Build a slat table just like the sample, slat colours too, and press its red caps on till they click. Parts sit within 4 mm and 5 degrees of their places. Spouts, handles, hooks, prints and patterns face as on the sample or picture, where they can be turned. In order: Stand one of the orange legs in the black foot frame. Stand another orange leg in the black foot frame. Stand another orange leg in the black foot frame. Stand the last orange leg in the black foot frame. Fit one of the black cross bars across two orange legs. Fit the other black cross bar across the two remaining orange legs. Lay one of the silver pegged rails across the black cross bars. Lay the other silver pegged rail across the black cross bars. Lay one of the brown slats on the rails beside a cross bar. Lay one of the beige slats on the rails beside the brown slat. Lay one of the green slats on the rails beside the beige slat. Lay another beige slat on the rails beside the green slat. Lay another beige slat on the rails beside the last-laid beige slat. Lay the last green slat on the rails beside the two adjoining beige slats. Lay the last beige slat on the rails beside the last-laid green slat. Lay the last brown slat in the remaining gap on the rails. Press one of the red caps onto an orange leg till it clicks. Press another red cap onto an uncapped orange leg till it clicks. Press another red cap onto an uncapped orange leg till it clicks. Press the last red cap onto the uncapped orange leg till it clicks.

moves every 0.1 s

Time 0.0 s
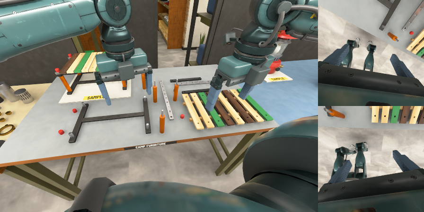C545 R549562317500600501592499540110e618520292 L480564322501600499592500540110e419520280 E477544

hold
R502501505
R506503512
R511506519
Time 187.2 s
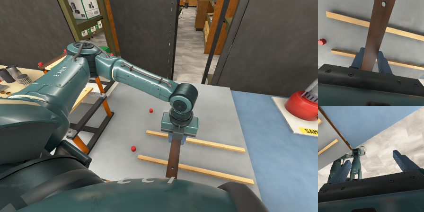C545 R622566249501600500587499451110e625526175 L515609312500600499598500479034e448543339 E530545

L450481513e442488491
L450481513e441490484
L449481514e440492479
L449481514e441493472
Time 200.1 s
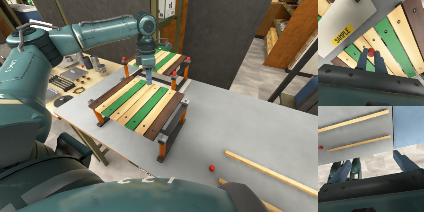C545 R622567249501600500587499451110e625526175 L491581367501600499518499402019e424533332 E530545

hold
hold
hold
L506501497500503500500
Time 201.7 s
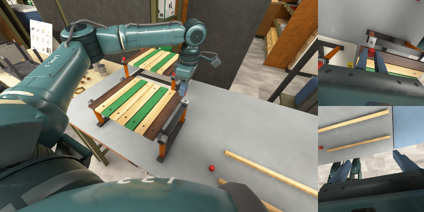C545 R622567249501600500587499451110e625526175 L527583350500600499454499411019e452532339 E530545

L508510496500504500500
L502509499
hold
L500500500
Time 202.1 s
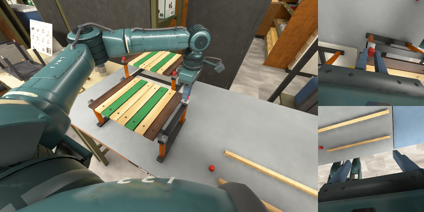C545 R622567249501600500587499451110e625526175 L529586348500600499451499413019e454534339 E530545

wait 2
L500501500
L500502501
L500504501
L500505500
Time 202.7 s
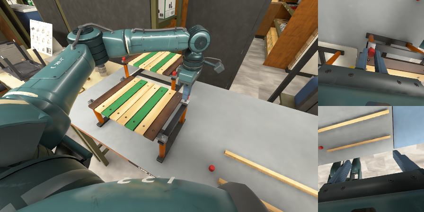C545 R622567249501600500587499451110e625526175 L529587349500600499451499413019e454534339 E530545

L500506499
L500506500
L500506500
L500506500
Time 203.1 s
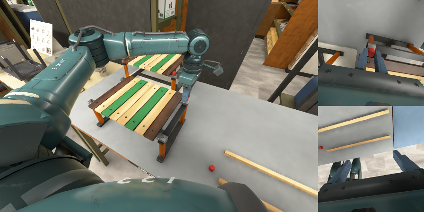C545 R622567249501600500587499451110e625526175 L529589349500600499451499413019e454535339 E530545

hold
hold
hold
L500503500
L500506500
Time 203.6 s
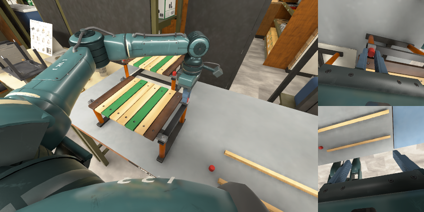C545 R622567249501600500587499451110e625526175 L529590349500600499451499413019e454536339 E530545

L500509500
L500512500
L500514500
L499515500
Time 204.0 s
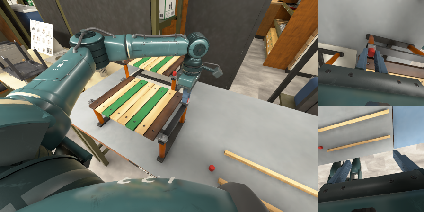C545 R622567249501600500587499451110e625526175 L530591349501600499451500413019e455536339 E530545

L499515500
hold
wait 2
L499506500
L499500500
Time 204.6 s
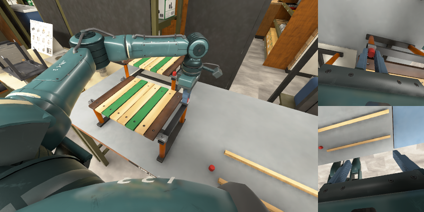C545 R622567249501600500587499451110e625526175 L530591349501600499451500413019e454536339 E530545

L500499500
hold
hold
hold
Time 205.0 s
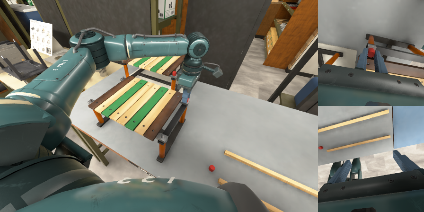C545 R622567249501600500587499451110e625526175 L529591349500600499451499413019e454536339 E530545

L499499500500500500510
L499499500500500500506
L500499500
hold
hold
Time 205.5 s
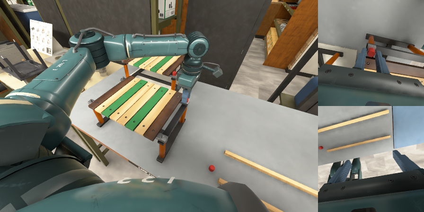C545 R622567249501600500587499451110e625526175 L529591349500600499451499413025e454536339 E530545

hold
L500490500500500500510
L501482497500501500500e500488499
L506481484500506500500
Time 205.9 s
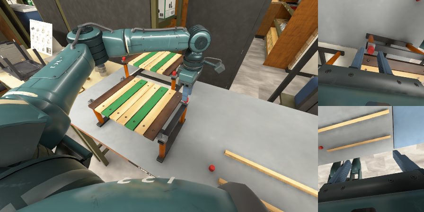C545 R622566249501600500587499451110e625526175 L530585348501600499450499414035e454533339 E530545

L512489469500511500500
L517501458500514500500
L518514455500515500500
L518523455499515500500
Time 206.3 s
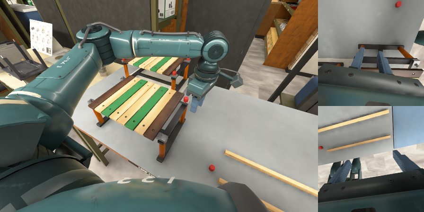C545 R622566249501600500587499451110e625526175 L537587330500600499432499426035e460533339 E530545

L516528457499514500500
L516529458500514500500e524512497
L517529458500515500500e528511495
L517528459500514500500
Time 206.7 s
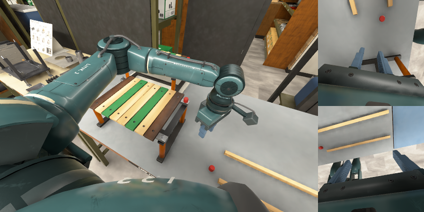C545 R622567249501600500587499451110e625526175 L544600312500600499418499442035e471539337 E530545

L516528460500513500500
L514525464500512500500
L512522469500511499500
L509516477500508499500
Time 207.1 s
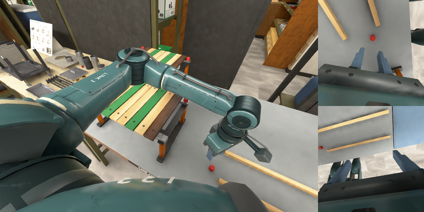C545 R622567249501600500587499451110e625526175 L550611297500600499410499457035e483545333 E530545

L506511484500505500500
L504506492500503500500
L501502497
hold
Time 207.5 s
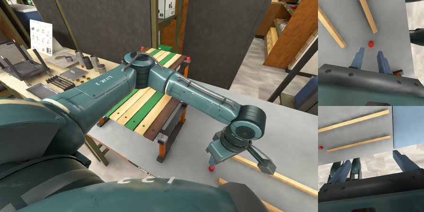C545 R622567249501600500587499451110e625526175 L551613294500600499408499461035e486547332 E530545

hold
L500507500
L500515500
L500521501
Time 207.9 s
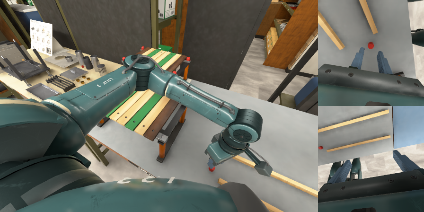C545 R622567249501600500587499451110e625526175 L551617294500600499408499461035e486549332 E530545

L500523501
L500522500
L500518500e502506498
L501514500
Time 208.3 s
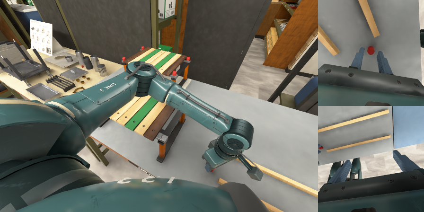C545 R622567249501600500587499451110e625526175 L551626294500600499408499461035e487553331 E530545

L501509500
L500505499
hold
hold
hold
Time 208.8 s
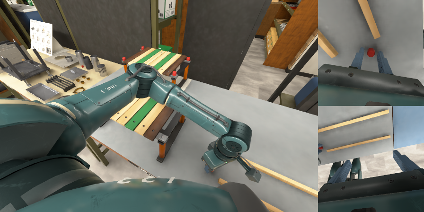C545 R622567249501600500587499451110e625526175 L551627294500600499408500461035e487554330 E530545

L500500501500500500465
hold
L500500500
hold
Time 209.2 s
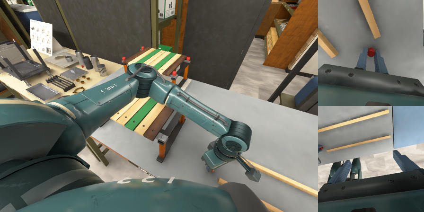C545 R622567249501600500587499451110e625526175 L551627294500600499408500461019e487554330 E530545

hold
hold
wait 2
L500490500
L499480500500499500500
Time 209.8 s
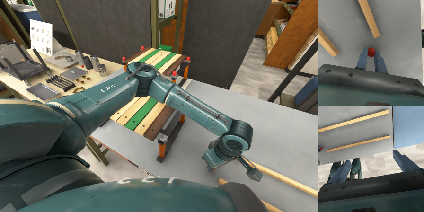C545 R622567249501600500587499451110e625526175 L551625294500600499408500460019e487554330 E530545

L491470503500496500500
L481465505500493500500
L472462508500489500500
L465462509500486500500
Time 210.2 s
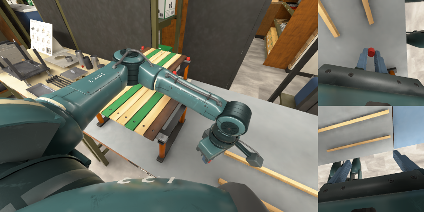C545 R622567249501600500587499451110e625526175 L542610296500600500414500449019e479546335 E530545

L462463509499485501500e463476512
L461464509499485501500
L461463510500484501500
L461463510500484501500
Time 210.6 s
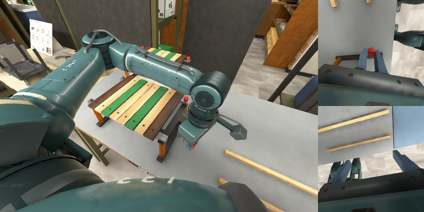C545 R622566249501600500587499451110e625526175 L525593300500600499428500431019e462536339 E530545

L460466510500484501500
L460470510500484501500
L462481509500485501500
L467493508499487500500
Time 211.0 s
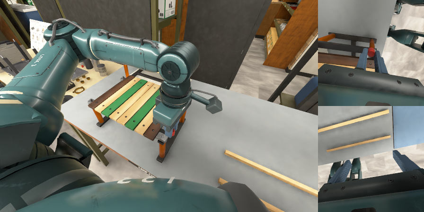C545 R622566249501600500587499451110e625526175 L509583304500600500445500416019e443531338 E530545

L478504506499491500500
L489510503500495501500
L496508501
hold
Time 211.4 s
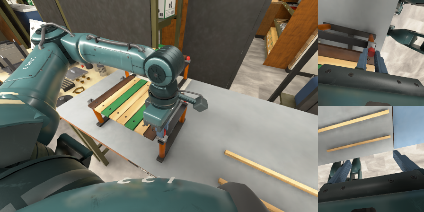C545 R622566249501600500587499451110e624526175 L504585305499600499451499413019e435532336 E530545

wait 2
L500501500
L500502501
L500504501
L500505500
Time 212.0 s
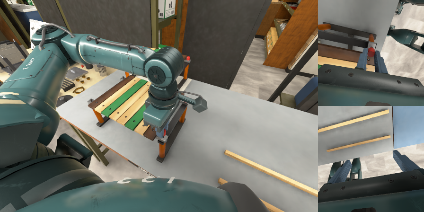C545 R622566249501600500587499451110e625526175 L504586305499600499451499413019e435533336 E530545

L500506500
L500506500
L500506500
L500506500e500498500
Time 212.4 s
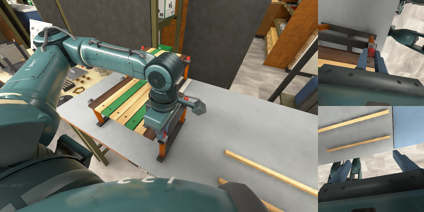C545 R622566249501600500587499451110e625526175 L504589305499600499451499413019e435534336 E530545

L500505500e500498500
hold
hold
L500500500
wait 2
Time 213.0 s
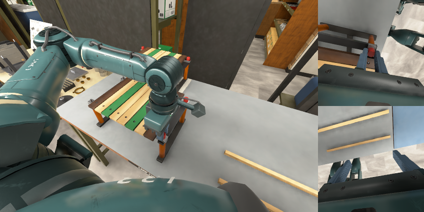C545 R622567249501600500587499451110e625526175 L504590305499600499451499413019e435534336 E530545

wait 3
L500503500
L500506500
L500509500
L499512500
L499513500
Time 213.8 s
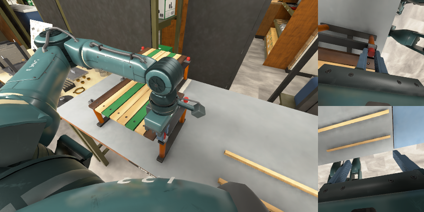C545 R622567249501600500587499451110e625526175 L504591306500600500451500413019e435535337 E530545

L499514500
hold
hold
hold
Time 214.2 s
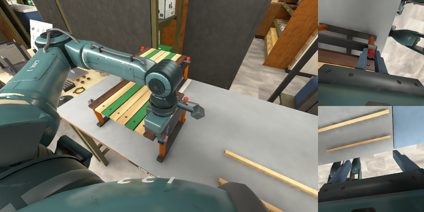C545 R622567249501600500587499451110e625526175 L504592306500600500451500413019e435535337 E530545

L499504500
L499500500
L499499500
R500499500
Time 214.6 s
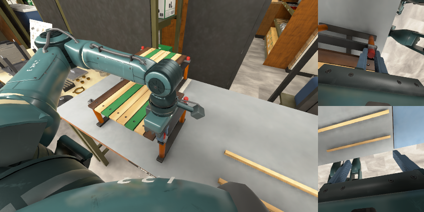C545 R622566249501600500587499451110e625526175 L504592305500600499451499413019e435535336 E530545

L500499500
hold
L500499500500500500510
L500499500500500500506
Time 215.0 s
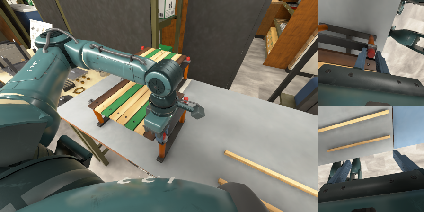C545 R622566249501600500587499451110e625526175 L504592305500600499451499413028e435535336 E530545

hold
hold
hold
hold
L500491500500500500510
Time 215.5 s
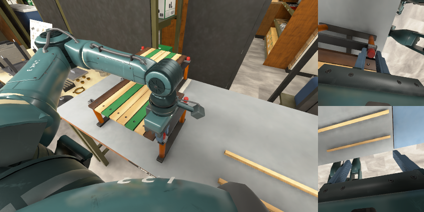C545 R622566249501600500587499451110e625526175 L504591305500600499451499413025e435535336 E530545

L498482502
L488480509499500499500
L475483517499500498500
L465490525499500497500
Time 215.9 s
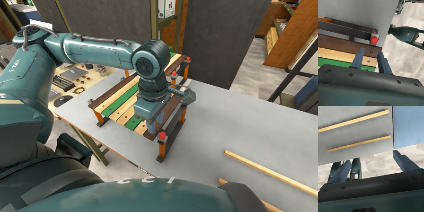C545 R622567249501600500587499451110e625526175 L497583310502600498451500413035e426533333 E530545

L460498529498500497500
L458501530498500497500
L457501530499500498500
L457501530499500498500
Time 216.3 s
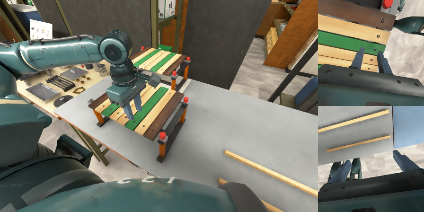C545 R622566249501600500587500451110e625526175 L479583323507600495451499413035e403537319 E530545

L457501530498500497500
L458501530498500497500
L458501530499500498500
L458501530499500498500
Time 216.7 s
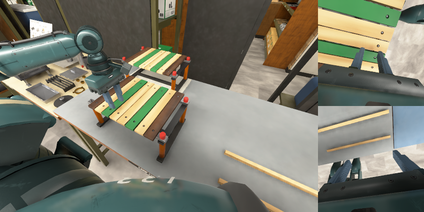C545 R622566249501600500587499451110e625526175 L461584337512599493451500413035e390539304 E530545

L458500530498500497500
L459500530498500497500
L458501530499500497500
L458501530499500497500
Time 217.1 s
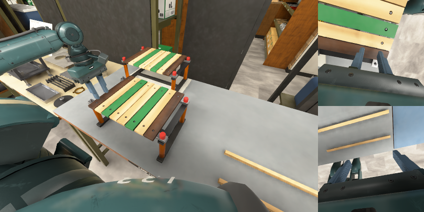C545 R622567249501600500587499451110e625526175 L442584350518598490451500413035e386539297 E530545

L458503530498500497500
L463513527498500498500
L468525523499500498500
L477538517
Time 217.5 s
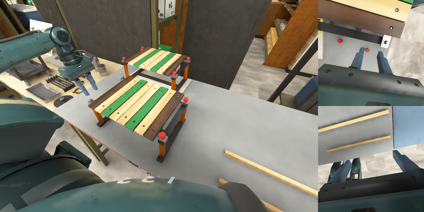C545 R622567249501600500587499451110e625526175 L428589359522597488451500413035e386539297 E530545

L485545512500501499500
L491544508
L493538506500500500500
L494528504
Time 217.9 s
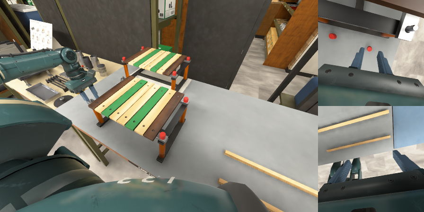C545 R622566249501600500587499451110e625526175 L423609364523597487451500413035e387540300 E530545

L495519503
L498510502
hold
hold
hold
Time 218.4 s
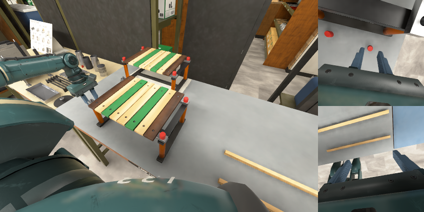C545 R622567249501600500587499451110e625526175 L422613364522597488451500413035e388540301 E530545

L500507500
L500515500
L501521500
L500523500
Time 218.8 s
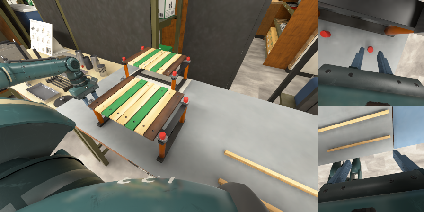C545 R622567249501600500587499451110e625526175 L422618364523597488451500413035e389541303 E530545

L500522500
L500518500
L500513500
L499510500
